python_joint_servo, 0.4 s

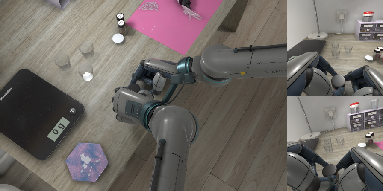R joints 67 3 69 37 12 -9 -37, 680 112 18, -1 76 -65, 100 3 2, 8, tips 16 27 122, 15 67 123, 7 32 70, -8 29 64, -17 31 57. L joints 51 35 104 83 -10 64 -71, 675 121 41, 44 -40 -81, -71 -70 -4, 11, tips 16 -26 121, 15 -69 123, 6 -35 84, -9 -31 76, -18 -32 68. Torso joints 816. Camera 392 276 745, 34 -22 -92, -59 -81 -2
right.servo_j([1.168, 0.058, 1.197, 0.652, 0.206, -0.156, -0.650])
right.gripper.move(0.008)
right.move_thumb(0.016, 0.027, 0.122)
right.move_index(0.015, 0.067, 0.123)
right.move_middle(0.007, 0.032, 0.070)
right.move_ring(-0.008, 0.029, 0.064)
right.move_little(-0.017, 0.031, 0.057)
left.servo_j([0.885, 0.619, 1.816, 1.447, -0.167, 1.109, -1.231])
left.gripper.move(0.011)
left.move_thumb(0.016, -0.026, 0.121)
left.move_index(0.015, -0.069, 0.123)
left.move_middle(0.006, -0.035, 0.084)
left.move_ring(-0.009, -0.031, 0.076)
left.move_little(-0.018, -0.032, 0.068)
torso.move(0.816)

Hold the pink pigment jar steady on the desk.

right.servo_j([1.170, 0.058, 1.192, 0.650, 0.208, -0.158, -0.646])
right.gripper.move(0.000)
right.move_thumb(0.020, 0.058, 0.108)
right.move_index(0.021, 0.035, 0.111)
right.move_ring(-0.009, 0.029, 0.063)
right.move_little(-0.016, 0.031, 0.057)
left.servo_j([0.936, 0.712, 1.760, 1.402, 0.159, 0.655, -1.439])
left.gripper.move(0.000)
left.move_thumb(0.017, -0.049, 0.113)
left.move_index(0.018, -0.047, 0.117)
left.move_middle(0.006, -0.033, 0.078)
left.move_ring(-0.009, -0.029, 0.070)
left.move_little(-0.016, -0.030, 0.061)
